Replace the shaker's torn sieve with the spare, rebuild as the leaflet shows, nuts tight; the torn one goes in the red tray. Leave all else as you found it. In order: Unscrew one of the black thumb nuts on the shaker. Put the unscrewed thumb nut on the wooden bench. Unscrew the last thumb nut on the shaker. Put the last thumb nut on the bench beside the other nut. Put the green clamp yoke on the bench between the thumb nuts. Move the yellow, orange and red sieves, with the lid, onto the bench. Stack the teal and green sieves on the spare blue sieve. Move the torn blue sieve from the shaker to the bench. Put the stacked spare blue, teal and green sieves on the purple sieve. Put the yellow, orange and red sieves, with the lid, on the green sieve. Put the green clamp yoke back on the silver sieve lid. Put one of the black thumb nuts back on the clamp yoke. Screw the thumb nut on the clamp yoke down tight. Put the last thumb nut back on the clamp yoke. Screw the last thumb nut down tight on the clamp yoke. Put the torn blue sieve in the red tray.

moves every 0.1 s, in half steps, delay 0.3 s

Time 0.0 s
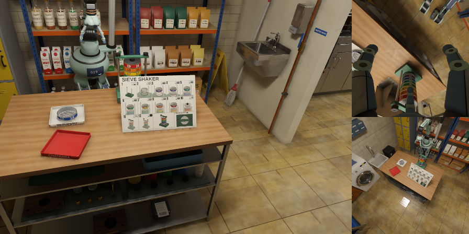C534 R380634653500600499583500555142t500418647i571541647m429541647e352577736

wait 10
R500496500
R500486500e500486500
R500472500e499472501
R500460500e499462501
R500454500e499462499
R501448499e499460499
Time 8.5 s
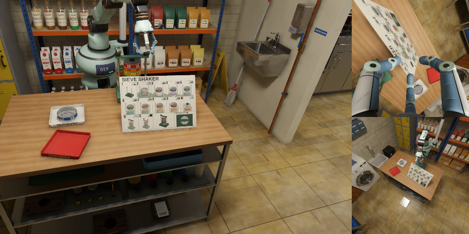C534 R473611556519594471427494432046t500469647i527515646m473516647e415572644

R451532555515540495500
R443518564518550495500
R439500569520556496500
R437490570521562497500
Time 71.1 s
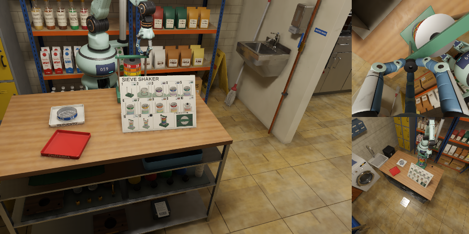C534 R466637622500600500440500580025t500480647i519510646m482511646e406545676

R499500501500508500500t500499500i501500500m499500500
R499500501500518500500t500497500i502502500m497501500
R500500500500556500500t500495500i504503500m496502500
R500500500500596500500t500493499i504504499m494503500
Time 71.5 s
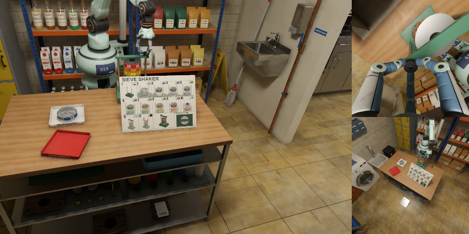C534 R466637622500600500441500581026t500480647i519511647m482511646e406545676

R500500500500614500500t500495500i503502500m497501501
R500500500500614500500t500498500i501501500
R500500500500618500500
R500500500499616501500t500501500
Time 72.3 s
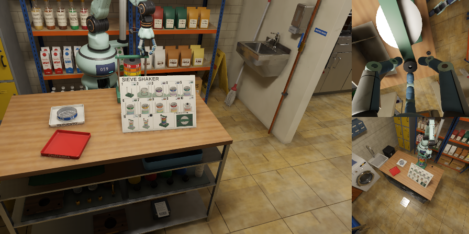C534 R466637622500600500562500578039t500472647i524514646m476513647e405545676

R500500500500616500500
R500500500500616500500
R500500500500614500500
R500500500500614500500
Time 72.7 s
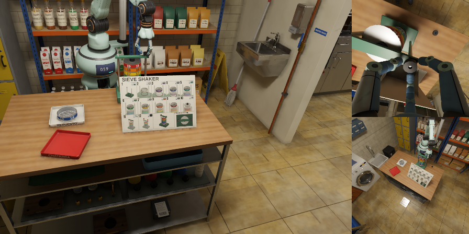C534 R466637622500600500600500501039t500473647i524514646m477513647e405545676

R500500500500618500500
R500500500500614500500
R500500500500616500500
R500500500499618501500
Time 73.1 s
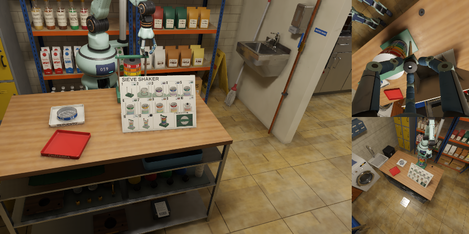C534 R466637622500600500563500423039t500473647i524514646m477513647e405545676

R500500500499616501500
R500500500500614500500
R500498500500614500500
R500498500500616500500
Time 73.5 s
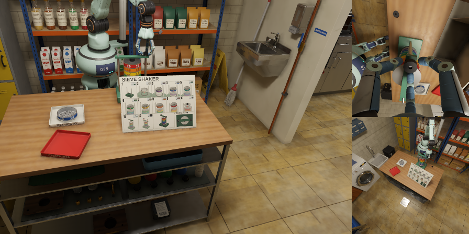C534 R466637622500600500479500402039t500473647i524514646m477513647e406545676

R500500500499616501500
R500500500499616501500
R500500500500614500500
R500500500500606500500
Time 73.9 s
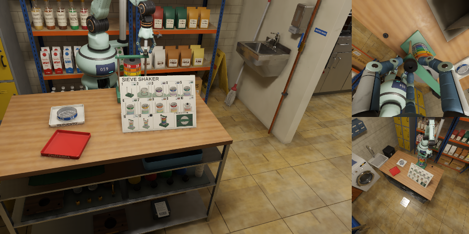C534 R466637622500600500412500453039t500473647i524514646m477513647e405545676

R500500500499566501500
R500500500499524501500
hold
hold
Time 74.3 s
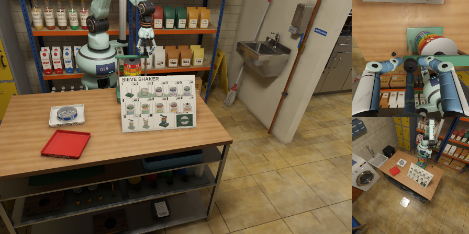C534 R466637622500600500407500536039t500473647i524514646m477513647e405545676

R500500500500498500500t500505500i496498500m505497500
R500500500500494500500
R500500500500490500500t500505500i496498500m505497500
R500500500500482500500t500505500i496497500m505497500
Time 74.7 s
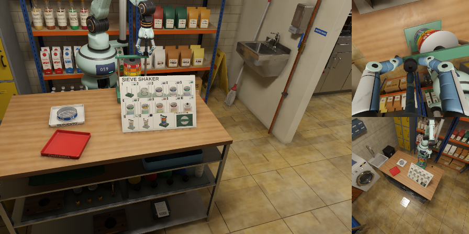C534 R466637622500600500411500546038t500473647i524514646m477513647e406545676

R500500500501444499500t500503500i496497500m501500499
R500500500501404499500t500501500i500499500m502499499
R500500500500388500500t500506497i494496497m509496496
R500500500500386500500t500511495i488493494m516492493
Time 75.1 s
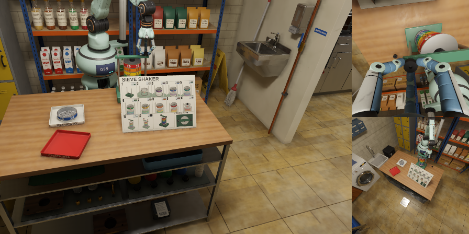C534 R466637622500600500405500533028t500478647i520512647m481510648e406545676

R500500500501386499500t500514493i484490491m519490490
R500500500501384499500t500513494
R500500500501382499500
R500498500500384500500
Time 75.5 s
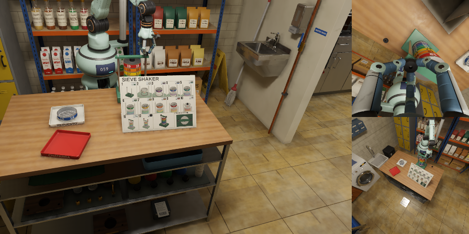C534 R466637622500600500413500451026t500480646i519511646m482510647e406545676

R501498499500384500500
R501500499501384499500
R501500499501384499500
R500498500501384499500
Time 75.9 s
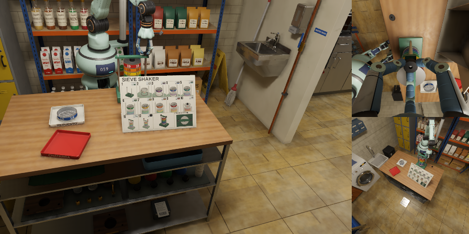C534 R466637622500600500483500401025t500480646i518511646m482510647e405545676

R500498500500386500500
R503500500500384500500
R501500501501386499500
R500498500501384499500
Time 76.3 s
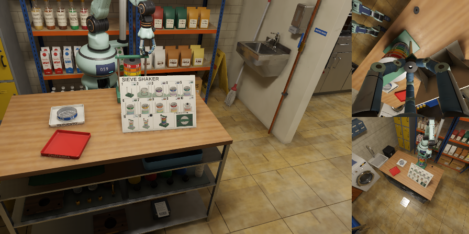C534 R466637622500600500566500425025t500480646i518511646m482509646e405545676

R501498501500386500500
R501498501500384500500
R500500500500382500500
R500500500500384500500
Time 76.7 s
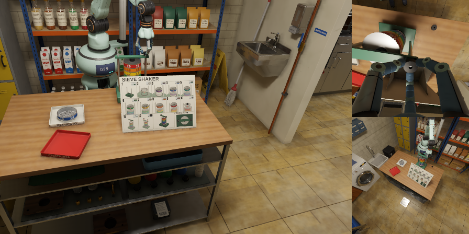C534 R466637622500600500600500503025t500479646i518511646m482509646e405545676

R501498501500384500500
R501498501503386500500
R500498500503386500500m518492491
R500498500500386500500
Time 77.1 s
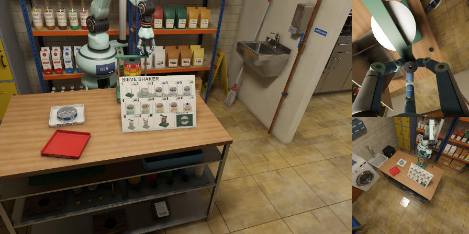C534 R466637622500600499560500580025t500479646i518511646m482509646e405545676

R500498500499384499500
R500498500500390500500
R500500500500434500500
hold
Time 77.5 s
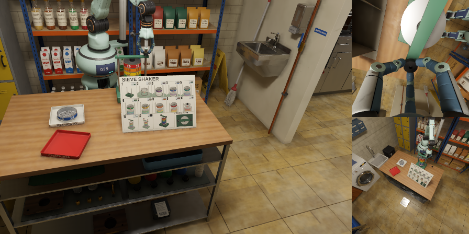C534 R466637622500600500477500597025t500480646i519511646m482510646e406545676

Rt500511496i487493494m515492493
R500498500500500500500t500509496i489494495m512493494
hold
Rt500507497i492495496m510495496
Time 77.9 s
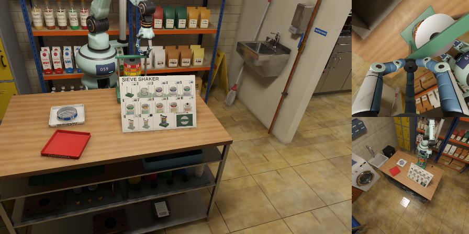C534 R466637622500600500440500580026t500480646i519511646m482510647e405545676

R500500500500502500500t500502499i497498499m503498499
R500500500500504500500t500499500i501500500m499501500
R500500500500508500500t500497500i502502500m497502500
R500500500500520500500t500495500i504503500m496502500
R500500500500558500500t500495500i505503500m495503500
R500500500500596500500i502501500m497502500
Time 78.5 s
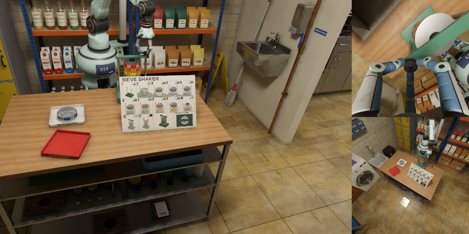C534 R466637622500600500442500581029t500478647i520511646m481511647e405545676

R500500500500614500500
R500500500500616500500
R500500500499618501500
R500500500500616503500
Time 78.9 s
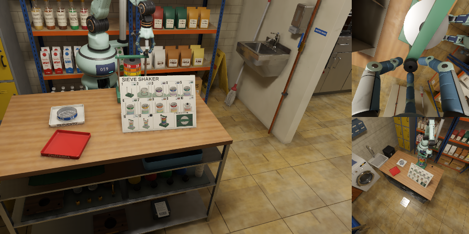C534 R466637622500600500490500600039t500473647i524514646m476514647e405545676

R500500500500616500500
R500500500500616500500
R499500501500618500500
R500500500500616500500
